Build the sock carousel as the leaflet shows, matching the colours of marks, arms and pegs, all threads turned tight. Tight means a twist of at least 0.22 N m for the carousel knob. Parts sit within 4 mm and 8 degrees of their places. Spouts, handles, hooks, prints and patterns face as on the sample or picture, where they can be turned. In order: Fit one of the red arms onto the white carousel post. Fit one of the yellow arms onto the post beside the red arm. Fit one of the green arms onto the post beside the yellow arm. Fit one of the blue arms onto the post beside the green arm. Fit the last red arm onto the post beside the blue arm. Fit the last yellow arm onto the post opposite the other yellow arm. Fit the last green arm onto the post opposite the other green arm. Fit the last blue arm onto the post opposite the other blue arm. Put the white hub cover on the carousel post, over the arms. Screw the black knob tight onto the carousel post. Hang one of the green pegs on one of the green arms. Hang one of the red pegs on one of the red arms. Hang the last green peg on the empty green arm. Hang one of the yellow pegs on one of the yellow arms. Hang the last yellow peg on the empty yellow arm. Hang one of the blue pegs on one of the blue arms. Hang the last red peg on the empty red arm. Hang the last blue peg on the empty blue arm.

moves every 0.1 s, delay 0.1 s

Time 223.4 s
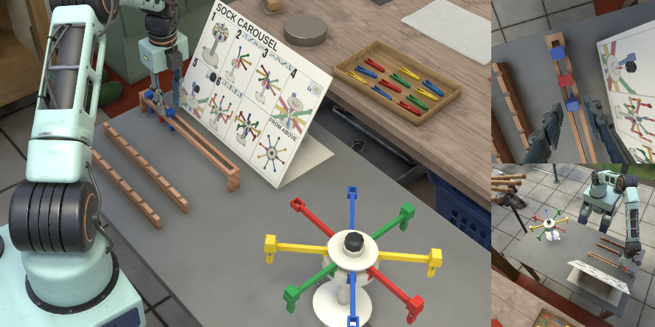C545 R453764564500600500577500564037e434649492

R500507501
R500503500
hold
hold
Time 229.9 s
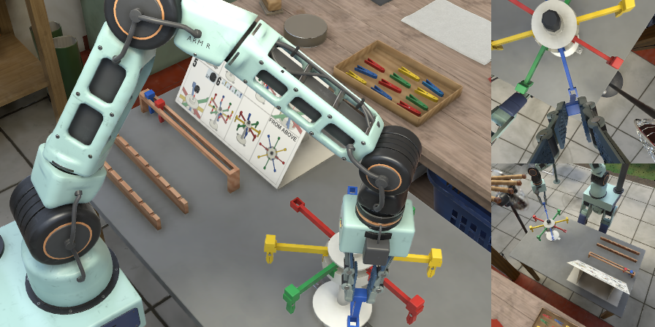C545 R544721401500600500600500491020e470613430

R500514500
R500518500
R500521500
R500522500
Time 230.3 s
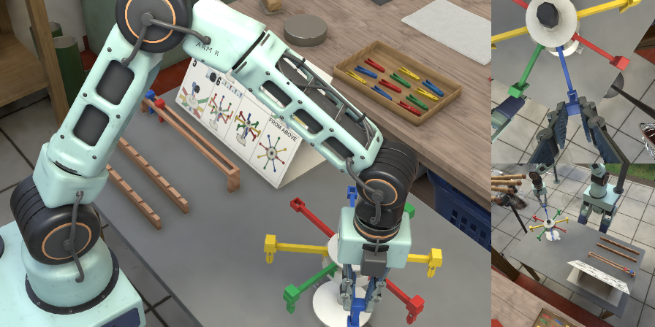C545 R544729401500600500600500491020e474615430

R500521500
R500516500e509506504
R500510500e506504504
Re502502501
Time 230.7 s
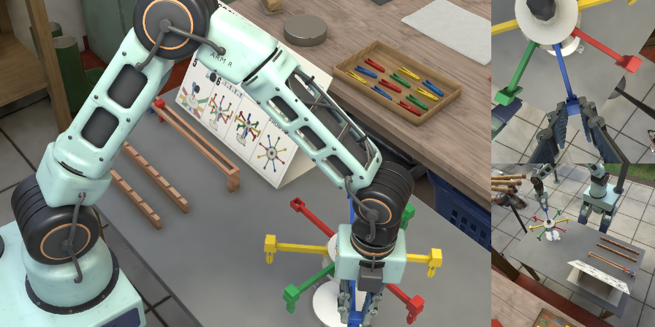C545 R544737401500600500600500491020e478618432

R500501500
R500500500
hold
R500500500500500500516
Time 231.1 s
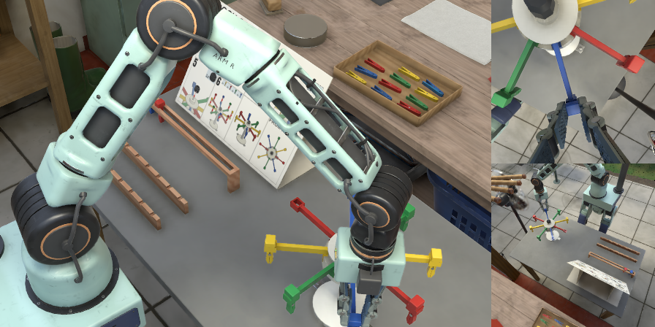C545 R544737401500600500600500491020e478618431

hold
hold
hold
R500499500
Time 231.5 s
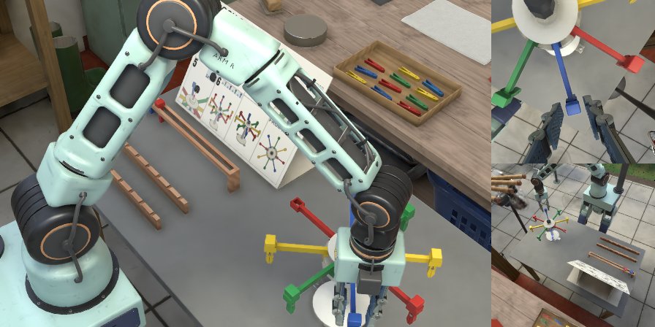C545 R544737401500600500600500491037e478618431

R500494500
R499487501
R496479507
R492475515500499500500
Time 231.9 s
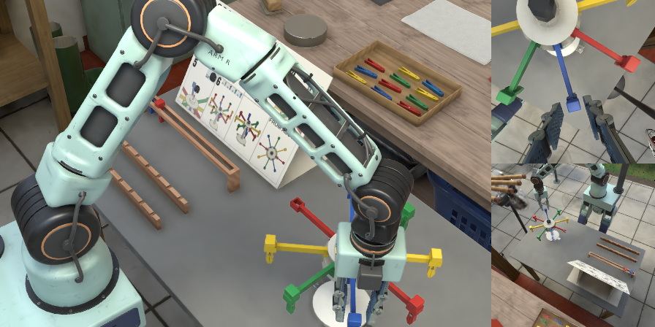C545 R543732402500600500600500491036e474616431

R484480528500498500500
R477489540500498501500
R474498546500497501500e472489508
R474504546500495500500e475492507
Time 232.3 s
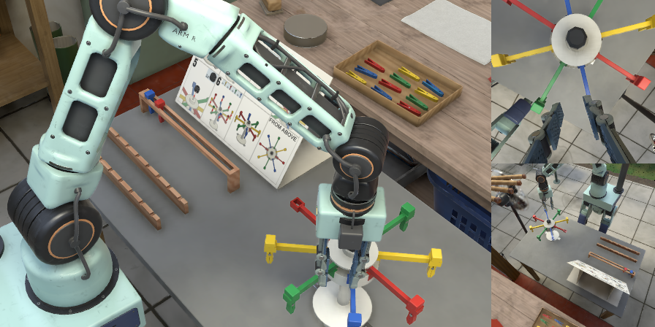C545 R534727418500600500600500495037e461610433

R474506546500494500500
R474506546501493501500
R475507545501493501500
R474507547500493501500
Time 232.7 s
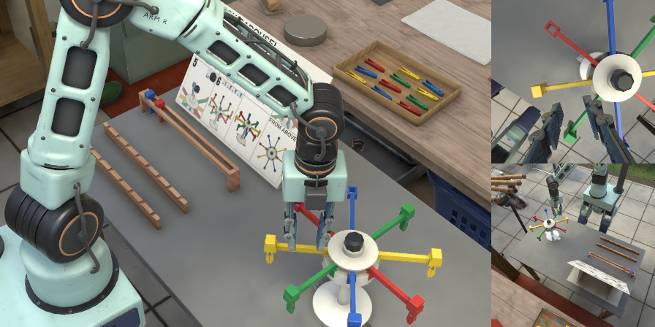C545 R522729439500600500600500505037e452607434

R474506546500493500500
R474506546501493500500
R474507546501493501500
R474507547501493500500e490502514
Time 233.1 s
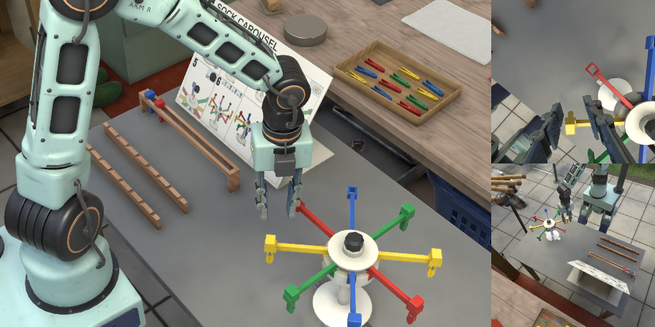C545 R511732459500600500599500515036e447606437

R474507546500493500500
R474506545500494500500
R475506546501494501500
R474507547501493501500
